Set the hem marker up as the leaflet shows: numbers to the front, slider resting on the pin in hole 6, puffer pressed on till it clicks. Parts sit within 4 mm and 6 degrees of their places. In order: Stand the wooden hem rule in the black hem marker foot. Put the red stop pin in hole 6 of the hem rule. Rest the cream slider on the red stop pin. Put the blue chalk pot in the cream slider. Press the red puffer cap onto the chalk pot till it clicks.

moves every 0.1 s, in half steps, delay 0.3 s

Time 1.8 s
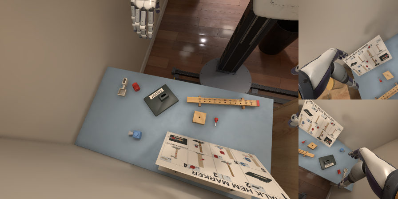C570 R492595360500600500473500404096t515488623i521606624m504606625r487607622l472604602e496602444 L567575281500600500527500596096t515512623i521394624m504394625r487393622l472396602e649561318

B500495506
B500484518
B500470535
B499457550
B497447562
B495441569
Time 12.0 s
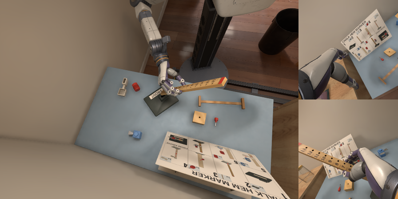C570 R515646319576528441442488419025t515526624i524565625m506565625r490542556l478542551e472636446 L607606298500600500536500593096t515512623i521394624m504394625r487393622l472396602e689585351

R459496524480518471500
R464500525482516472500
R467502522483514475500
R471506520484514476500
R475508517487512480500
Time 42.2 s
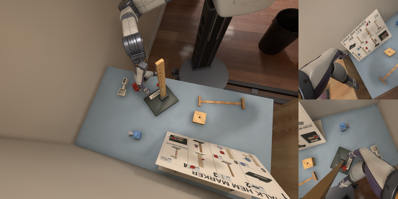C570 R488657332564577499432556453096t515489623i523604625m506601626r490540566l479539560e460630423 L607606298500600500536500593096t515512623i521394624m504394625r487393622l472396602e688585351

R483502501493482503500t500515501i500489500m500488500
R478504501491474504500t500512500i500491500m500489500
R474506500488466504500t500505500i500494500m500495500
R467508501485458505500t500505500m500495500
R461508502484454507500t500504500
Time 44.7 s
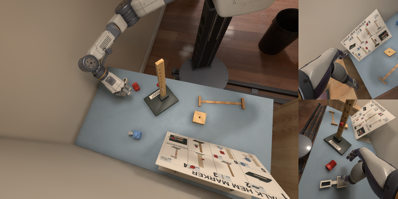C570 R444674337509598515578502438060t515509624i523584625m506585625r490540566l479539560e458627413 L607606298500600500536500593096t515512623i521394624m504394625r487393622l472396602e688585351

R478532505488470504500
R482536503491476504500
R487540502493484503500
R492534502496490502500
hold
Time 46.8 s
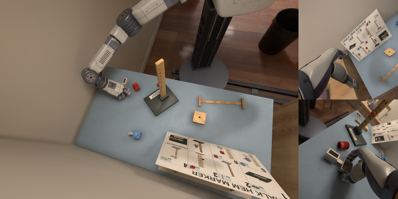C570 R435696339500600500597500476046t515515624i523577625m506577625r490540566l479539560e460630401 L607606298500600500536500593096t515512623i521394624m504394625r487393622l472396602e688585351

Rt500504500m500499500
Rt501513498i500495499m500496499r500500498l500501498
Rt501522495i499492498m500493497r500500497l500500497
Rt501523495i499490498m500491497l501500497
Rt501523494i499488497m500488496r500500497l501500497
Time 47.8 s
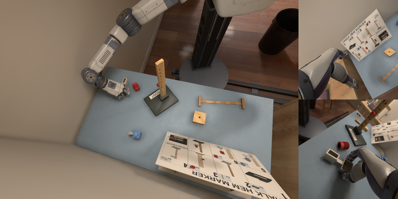C570 R435695339500600500597500476037t515520624i524572625m507572625r490540561l479539555e460630401 L607606298500600500536500593096t515512623i521394624m504394625r487393622l472396602e688585351

R538404484500518500500
R550394479500520500500
R556388478500522500500r499501498l500501499
R556390478501524498500
R557390476501524498500
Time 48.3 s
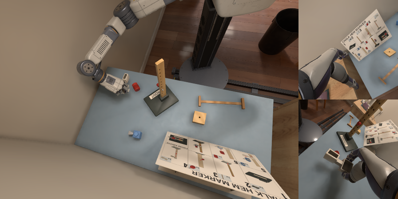C570 R441677336500600500594500466037t515519624i524572625m507572625r490541558l479540553e457626409 L607606298500600500536500593096t515512623i521394624m504394625r487393622l472396602e688585351

R555390475501524498500r500502499l500501499e494486501
R555390475498524499500e491480495
R557390476498524499500
R557388476499526497500
R557388476501526498500
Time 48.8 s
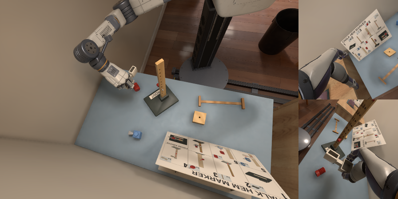C570 R455649331500600500586501448037t515519624i524572625m507572625r490542556l478542551e456624413 L607606298500600500536500593096t515512623i521394624m504394625r487393622l472396602e688585351

R557390476501524498500
R555392475500522500500
R551398478500522500500
R547412482501520498500
R538430484499518497500
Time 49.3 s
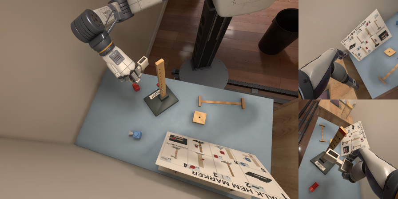C570 R469621325500600500573500431037t515519624i524572625m507572625r490543556l478542551e454617408 L607606298500600500536500593096t515512623i521394624m504394625r487393622l472396602e688585351

R533446485498514499500
R530460486500512500500
R525480490500510500500
R518502494500508500500t503522495
R508514498
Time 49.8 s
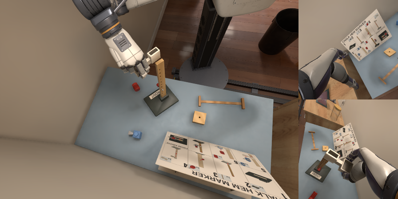C570 R480602320500600500561500421037t515519624i524572625m507572625r490543556l478542551e451605401 L607606298500600500536500593096t515512623i521394624m504394625r487393622l472396602e688585351

hold
hold
hold
hold
hold
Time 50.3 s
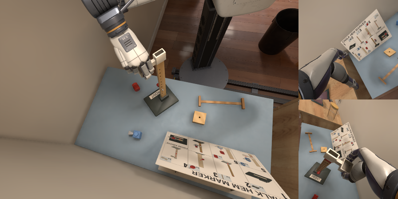C570 R483602319500600500557500418037t516519624i524572625m507572625r490543556l478542551e451603400 L607606298500600500536500593096t515512623i521394624m504394625r487393622l472396602e688585351

R498502499
R498506499501500498500
R498510499
R498512499
R500512500
R500512500
R500510500e499502509
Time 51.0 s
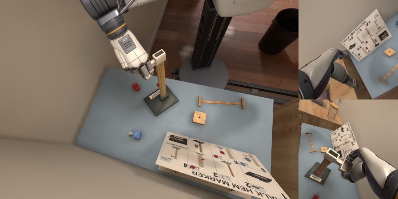C570 R483604319501600500558500418037t516519624i524572625m507572625r490543556l478542551e451603400 L607606298500600500536500593096t515512623i521394624m504394625r487393622l472396602e688585351

R500506500
hold
hold
R500516500
R500536500
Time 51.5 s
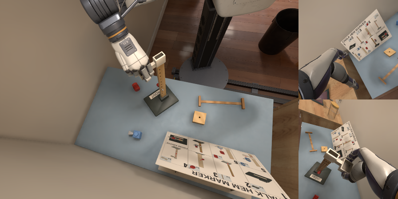C570 R483606319501600500558500418037t516519624i524572625m507572625r490543556l478542551e451604402 L607606298500600500536500593096t515512623i521394624m504394625r487393622l472396602e688585351

R500558500
R500570500
R500578500
R500582500
R500580500e508532529
R500580500e508528529
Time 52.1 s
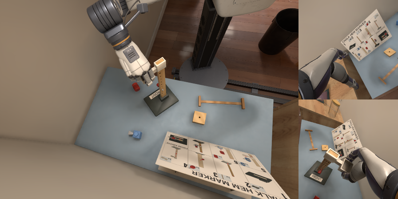C570 R483616319501600500558500418037t516519624i524572625m507572625r490543556l478542551e452610405 L607606298500600500536500593096t515512623i521394624m504394625r487393622l472396602e688585351

R500578500e508524526
R500572500
R500566500
R500560500
R500552500
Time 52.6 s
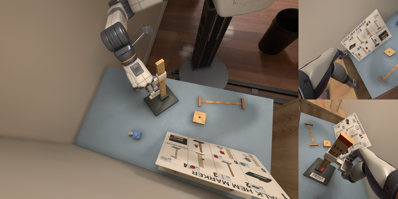C570 R483636319501600500558500418037t516519624i524572625m507572625r490543556l478542551e454618411 L607606298500600500536500593096t515512623i521394624m504394625r487393622l472396602e688585351

R500548500
R500540500
R500532500
R500526500t501522495i499489498
R500520500t500517497i499491499m499492498
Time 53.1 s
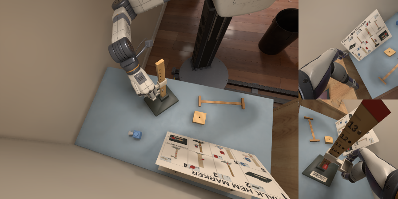C570 R483651319501600500558500418037t516519624i524572625m507572625r490543556l478542551e456623415 L607606298500600500536500593096t515512623i521394624m504394625r487393622l472396602e688585351

R500510500t500506499i500497499m500497499
Rt500499500i500501500m500501500
Rt501497500i500503500m500503500
Rt501495500i500505500m500505500
Rt500490500i500512500m500512500r500498504l500498504
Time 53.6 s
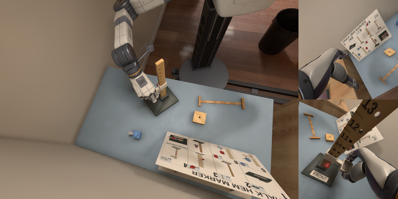C570 R483657319501600500558500418038t516519625i524572626m507572625r490543556l478542551e457624416 L607606298500600500536500593096t515512623i521394624m504394625r487393622l472396602e688585351

Rt499493500i500509500m500510500r500499503l500499503
Rm500506500r500498507l501498506
Rt499500500r500500504
Rr500500504l500500503
Rr500500502l500500502
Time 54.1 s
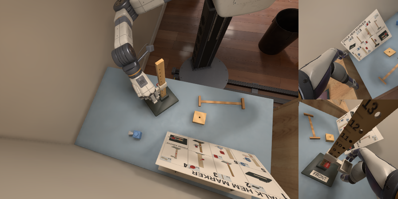C570 R483657319501600500558500418058t516510625i524583625m507583625r490542559l478540553e457624416 L607606298500600500536500593096t515512623i521394624m504394625r487393622l472396602e688585351

Rr500500502l500500502
hold
Rr500500502
Rr500499501
Rr500499501
R498490496498502499500
R494468491500506496500
R485458479503512492500
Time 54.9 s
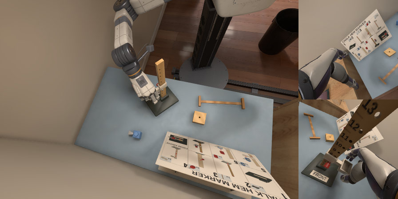C570 R483657319501600500558500418059t515510625i524584625m507584625r490541566l478539559e457624416 L607606298500600500536500593096t515512623i521394624m504394625r487393622l472396602e688585351

R475462464503518488500e488472474
R464488447504528482500e488472469
R456520435505536477500e491476466
R449546423505542473500t500503500i499498500m500499500e493478458
R442562415506546468500t500510499i499495500m499495499r500500498l501500499
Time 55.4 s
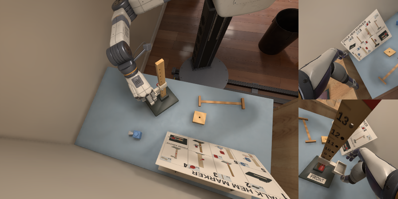C570 R480650315506600501551498414059t515510625i524584625m507584625r490540566l478540559e455621412 L607606298500600500536500593096t515512623i521394624m504394625r487393622l472396602e688585351

R440564414506548468500t500504500i500498500m500498500r500499500l501500500
R442562419505546473500t500511499i500494500m500493499r500500498l500500499
R448556428503542476500t500496500i500501500m500501500r500500501l500500501
R456554435504538479500m500501500
R465554443503532480500
